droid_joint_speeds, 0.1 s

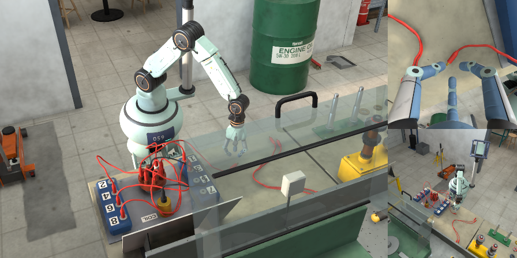R joints -32 30 107 -12 38 -168, 404 241 100, 3 -5 -100, -87 -49 0, 32, tips 0 -24 146, 20 12 146, -21 12 147. Torso joints 282. Base. Camera 1617 -423 1280, -74 29 -60, 38 92 -3

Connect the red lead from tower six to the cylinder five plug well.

[0.05, 0.12, 0.09, 0.01, -0.28, 0.13, 0.76, 0.000, -0.018, 0.003, 0.021, 0.010, 0.000, 0.000, 0.000, 0.000, 0.000, 0.000, 0.000, 0.00]
